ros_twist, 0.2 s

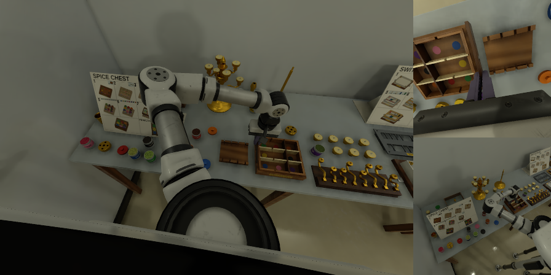R 626 -161 114, 0 0 -100, 0 100 0, 4. Base. Head 8 56. Camera 240 10 686, 55 8 -83, 14 -99 0

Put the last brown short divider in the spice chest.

twist: {linear: {x: 0.001, y: -0.227, z: 0.009}, angular: {x: 0.00, y: 0.00, z: 0.00}}
gripper: {position: 0.000}
cmd_vel: {linear: {x: 0.000, y: 0.000}, angular: {z: 0.00}}
head: {pan: 0.00, tilt: 0.00}
